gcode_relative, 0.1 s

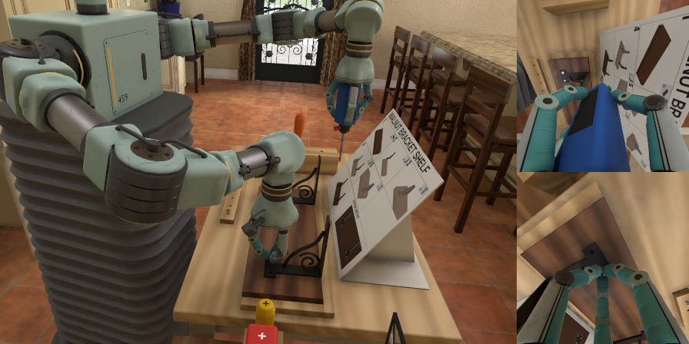R 490 -125 56, 0 0 -100, -67 74 0, 6, tips 0 -11 146, 9 5 146, -10 6 147. L 589 196 274, 0 0 -100, 78 63 0, 39, tips 0 23 145, 28 -17 145, -23 -15 145. Base. Camera 623 -744 589, -24 85 -47, 96 29 4

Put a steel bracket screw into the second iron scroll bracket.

T1 G91 G1 X0.0 Y0.0 Z-1.0 A0.0 B0.0 C0.0 S0.0
T2 G91 G1 X0.0 Y0.3 Z0.0 A0.0 B0.0 C0.0 S24.1
